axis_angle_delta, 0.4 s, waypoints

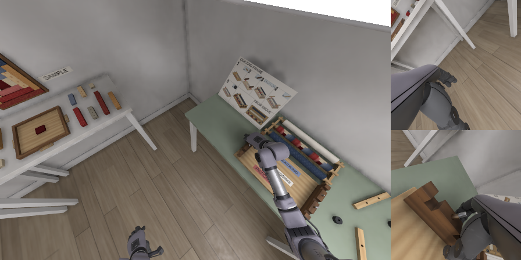R 473 -398 850, 18 -32 -93, 86 51 0, 53, tips 15 13 124, 24 81 125, 5 81 125, -11 40 65, -27 38 59. L 84 265 753, -25 5 -97, -87 -45 20, 96, tips 15 12 123, 26 -105 124, 5 -106 125, -16 -106 122, -40 -102 103. Base. Camera 224 -10 1597, 47 -7 -88, -16 -99 0

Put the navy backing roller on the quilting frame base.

right position: -0.3 -0.7 4.1; rotation: 0.21 -0.34 -0.92 2.7; gripper: 5.3; thumb: 0.0 0.0 0.0; index: 0.0 0.0 0.0; middle: 0.0 0.0 0.0; ring: 0.0 0.0 0.1; little: 0.0 0.0 0.0
base: 0.0 0.0 0.0
